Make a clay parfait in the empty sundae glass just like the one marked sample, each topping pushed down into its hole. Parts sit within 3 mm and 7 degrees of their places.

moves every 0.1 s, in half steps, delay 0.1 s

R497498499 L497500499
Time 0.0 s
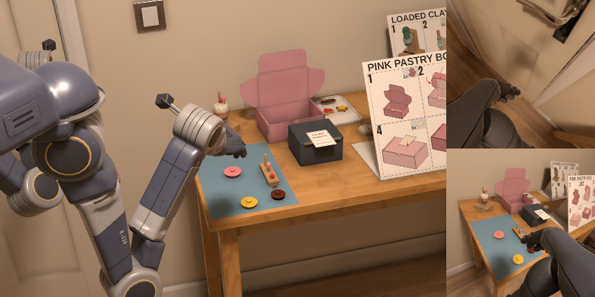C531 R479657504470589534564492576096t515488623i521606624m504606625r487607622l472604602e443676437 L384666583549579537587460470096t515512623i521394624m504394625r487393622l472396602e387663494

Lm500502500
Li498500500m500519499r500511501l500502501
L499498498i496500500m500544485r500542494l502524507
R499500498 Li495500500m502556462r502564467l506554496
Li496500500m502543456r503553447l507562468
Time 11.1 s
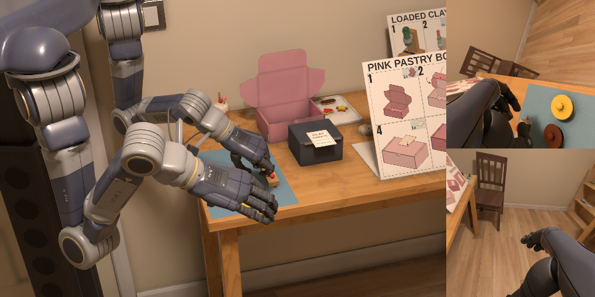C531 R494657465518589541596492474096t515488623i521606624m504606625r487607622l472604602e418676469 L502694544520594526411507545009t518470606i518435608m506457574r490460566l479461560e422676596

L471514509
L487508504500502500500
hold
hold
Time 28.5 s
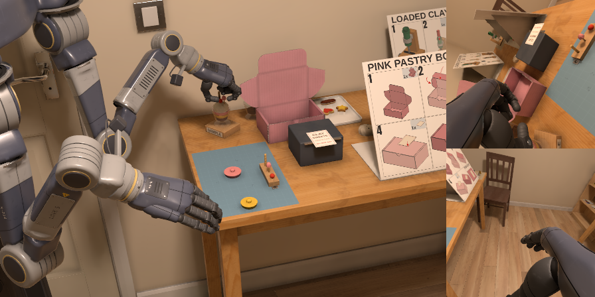C531 R469657460516589542598492481096t515488623i521606624m504606625r487607622l472604602e393676458 L486675605511595531401507512010t517471606i518436607m507456574r490460566l479461560e412673554

L524530402500508500500
L524530402500508500500
L524532404500508500500
L524532404499508498500
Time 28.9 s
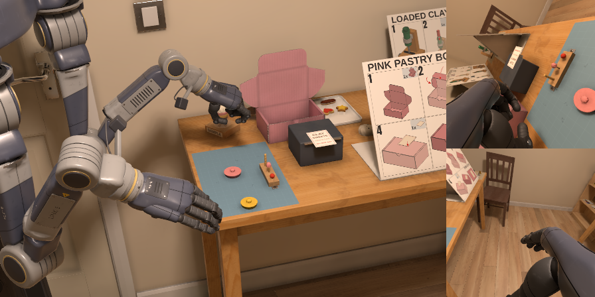C531 R469657460516589542598492481096t515488623i521606624m504606625r487607622l472604602e393677458 L492681584512594531402507518010t517471606i518436607m507456574r490460566l479461560e399676558

L522532403499508498500e489498492
L519532402500508500500
L516532401500506500500
L513534403500506500500
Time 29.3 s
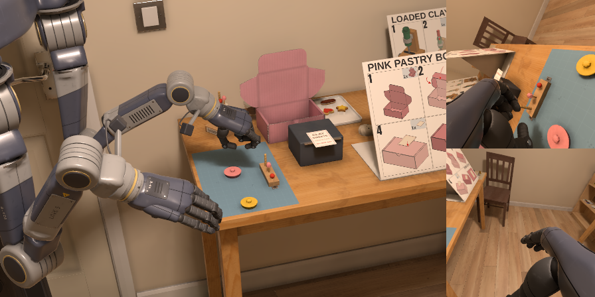C531 R469657460516589542598492481096t515488623i521606624m504606625r487607622l472604602e393677458 L497688562514594530403507524010t517471606i518436607m507456574r490460566l479461560e396676557

L511532404499508498500
L506530411499508498500
L499526420500506500500
L497518444500504500500
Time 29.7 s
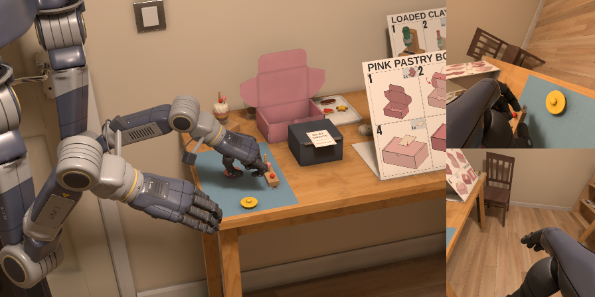C531 R469657460516589542598492481096t515488623i521606624m504606625r487607622l472604602e393677458 L499696541516594529404507529010t517471606i518436607m507456574r490460566l479461560e396675553

L497510466499504498500e497496486
L497506486e497498490
Le500498496
hold
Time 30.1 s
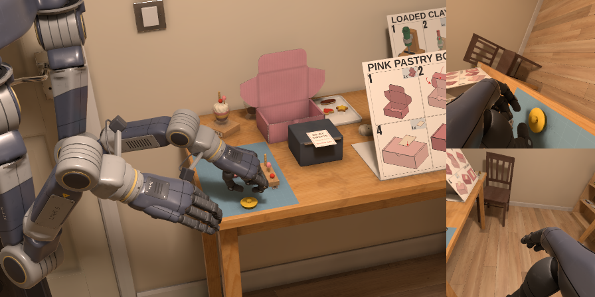C531 R469657460516589542598492481096t515488623i521606624m504606625r487607622l472604602e393677458 L499699532517594529405507531010t517471606i518436607m507456574r490460566l479461560e395674551

hold
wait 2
L497498504
L498498505
hold
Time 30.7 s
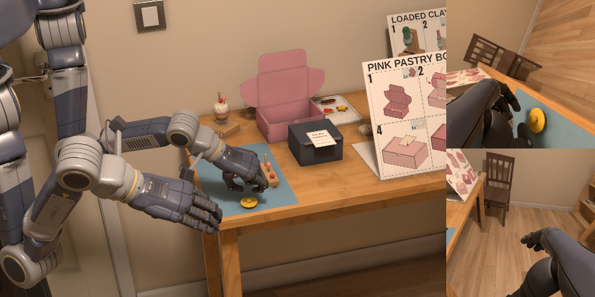C531 R469657460516589542598492481096t515488623i521606624m504606625r487607622l472604602e393677458 L499699533517594529405507531010t517471606i518436607m507456574r490460566l479461560e395674551

L499500503
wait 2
L498510501
L498522501
L498526501
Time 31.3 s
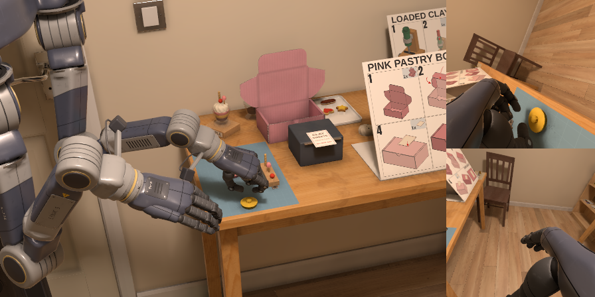C531 R469657460516589542598492481096t515488623i521606624m504606625r487607622l472604602e393677458 L499700533517594529405507531010t517471606i518436607m507456574r490460566l479461560e395674551

L498526501
L498524501
L500518500
L498508501
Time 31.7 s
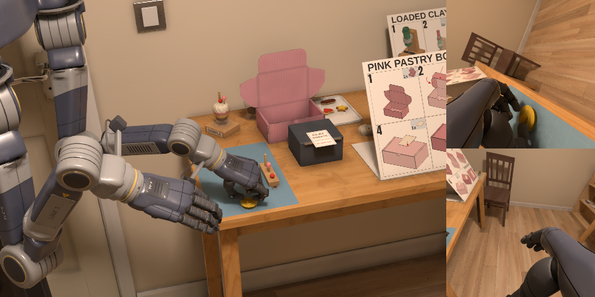C531 R469657460516589542598492481096t515488623i521606624m504606625r487607622l472604602e393677458 L499706533517594529405507531010t517471606i518436607m507456574r490460566l479461560e395675553

hold
L498502501t501500501
hold
Lt501497501i500504500
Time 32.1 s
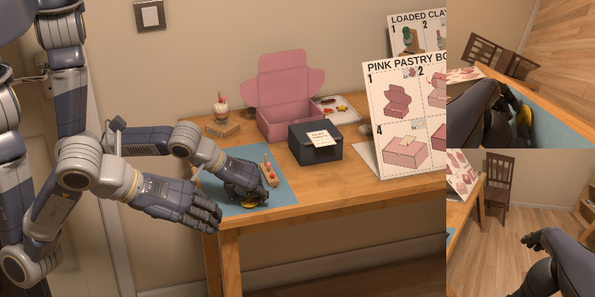C531 R469657460516589542598492481096t515488623i521606624m504606625r487607622l472604602e393677458 L499706533517594529405507531010t517470605i518436607m507456574r490460566l479461560e395675554

Lt501496501
Li501504501
Lt501497501i501505501
Li500499500
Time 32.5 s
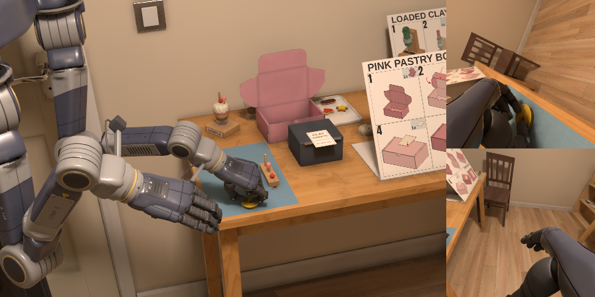C531 R469657460516589542598492481096t515488623i521606624m504606625r487607622l472604602e393677458 L499706533517594529405507531004t517467606i518439608m507456574r490460566l479461560e395675554

Li500499499
Lt500498500
Lt500498500
Lt500498500
Lt500498501
hold
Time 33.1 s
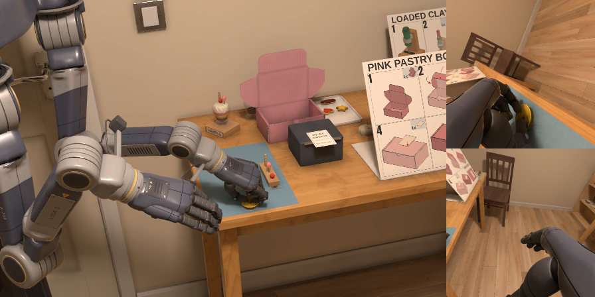C531 R469657460516589542598492481096t515488623i521606624m504606625r487607622l472604602e393677458 L499706533517594529405507531000t517463605i518438607m507456574r490460566l479461560e395675554

Lt501503500
Lt501501499i500503499m500500499r500500498l500500498
Lt501500499i500504499m500500497r500500497l500500497
Ll501500497
Lm500500497r500500497l501500497
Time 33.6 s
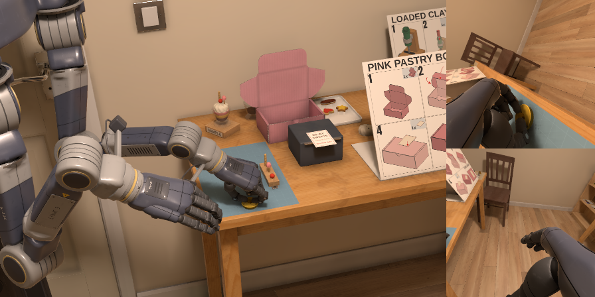C531 R469657460516589542598492481096t515488623i521606624m504606625r487607622l472604602e393677458 L499707533517594529405507531000t517463605i518439607m507456573r490460564l479461558e395675554

Lt501498499m500500497r500500497
Lm500500497l500500498
Lm500500497r500500497l500500498
hold
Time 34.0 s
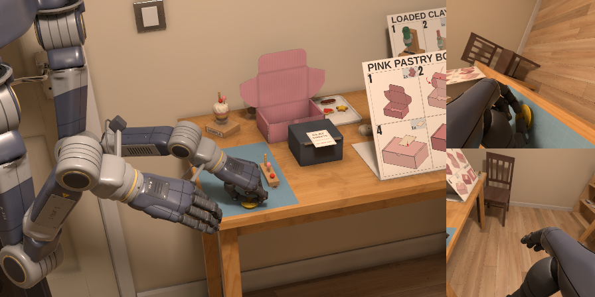C531 R469657460516589542598492481096t515488623i521606624m504606625r487607622l472604602e393677458 L499706533517594529405507531000t517463605i518440607m507456568r490460560l479461555e395675554

Lm500500497r500499498l500499498
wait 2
L499492503m500499499r499499499l500499499
L497484504
L498476510t500498500r500499499
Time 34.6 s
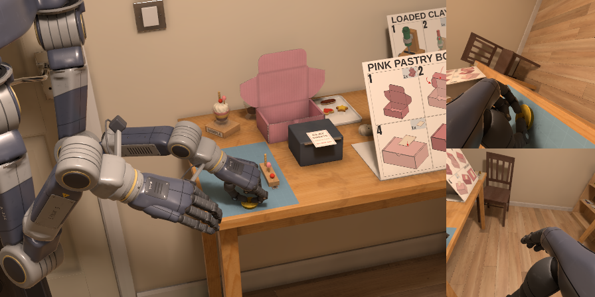C531 R469657460516589542598492481096t515488623i521606624m504606625r487607622l472604602e393677458 L499706533517594529405507531000t518463605i518440607m507456565r490459558l479460553e395675554

L495474522500498500500t500499500i500501500m500500501r500499500
L493468546m500501502r500499501l501500501
L489464570498496501500r500500502l501501502
L486460587498494501500m500500502
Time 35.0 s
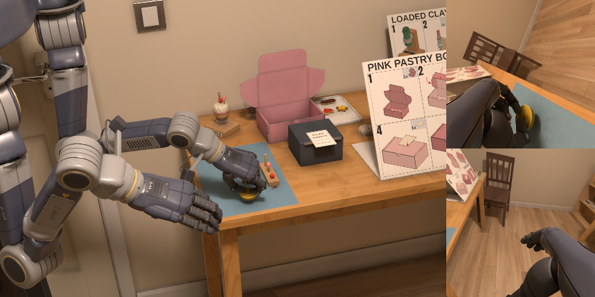C531 R469657460516589542598492481096t515488623i521606624m504606625r487607622l472604602e393677458 L498701538516594529405507530001t518463606i518440607m507456566r490458558l478459553e395675555

L484458595500494500500
L482456600500494500500r500500501
L480456601500494500500
L481456598501494502500e505500497
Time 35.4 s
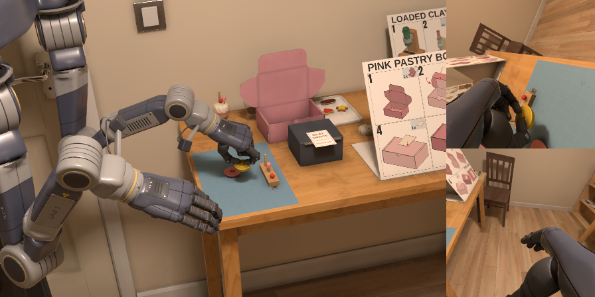C531 R469657460516589542598492481096t515488623i521606624m504606625r487607622l472604602e393677458 L495692558515594529404507526000t518463606i518440608m507456567r490459560l479460554e394677562

L479458599501494502500e514498482
L479460599500494500500e523496473
L479460599502494499500
L481460598502494499500
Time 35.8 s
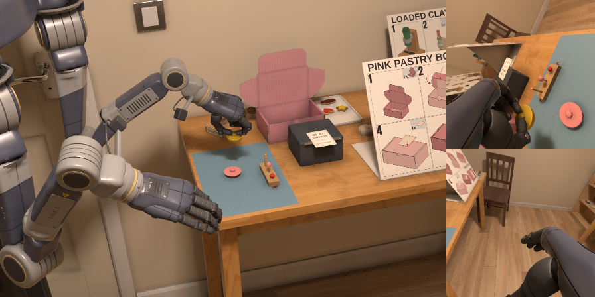C531 R469657460516589542598492481096t515488623i521606624m504606625r487607622l472604602e393677458 L491683579513595530403507522000t518463606i518440608m507456567r490459560l479460554e396676560

L480462601500494500500
L481466603500494500500
L483466602501494502500
L485470603501494502500t499498499i500502499e605466505
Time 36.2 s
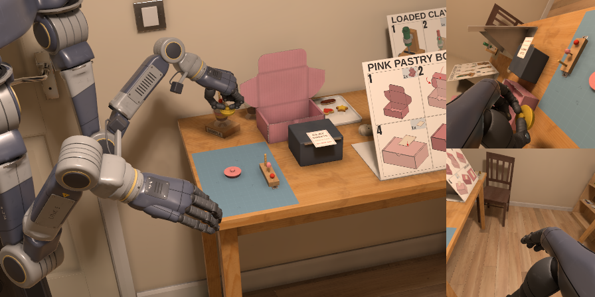C531 R469657460516589542598492481096t515488623i521606624m504606625r487607622l472604602e393676458 L488674601513594530402508518000t518463606i518440608m507456567r490459560l479460554e411673554

L489474605502492499500r500500499e600464523
L494480607502492499500m500500499l500499499e589464541
L499486607500492500500t500497499i500503499m500500498r500499498e577464554
L513500605500492500500l500499498e563466556
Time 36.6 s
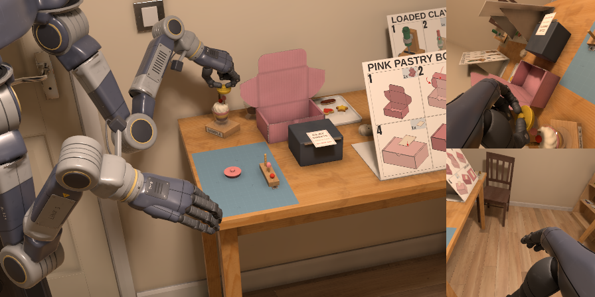C531 R469657460516589542598492481096t515488623i521606624m504606625r487607622l472604602e393677458 L486669624511594531401507513000t517463605i518440607m507456567r490459560l479460554e432666558

L527518598502492499500m500500498e548472552
L546538578502494499500i501503498r499500499e529482537
L561554553502494499500e515488522
L565562529
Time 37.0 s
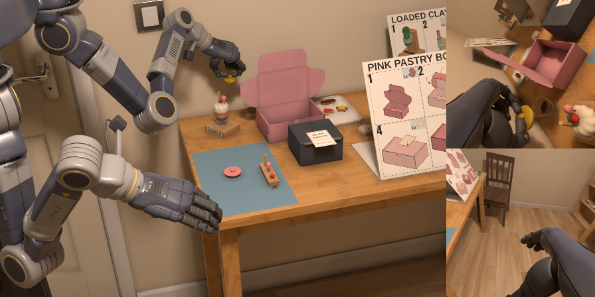C531 R469657460516589542598492481096t515488623i521606624m504606625r487607622l472604602e393677458 L493672645509595531401507508000t517463606i518440608m507456565r490458558l479459552e444659570

L561560511502496499500
L545544501
L529528495
L513514494
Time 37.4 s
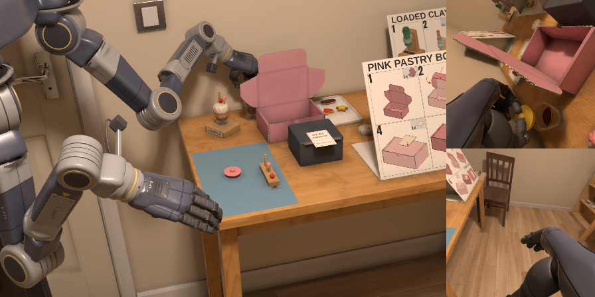C531 R469657460516589542598492481096t515488623i521606624m504606625r487607622l472604602e393677458 L505684649508595532400506505000t517463606i519440607m507456565r490458558l478459552e445658571

Lt501498499i500502500
Li500501500m500500502r500500501l500500501
Ll500501502
Lm500500502r500500502
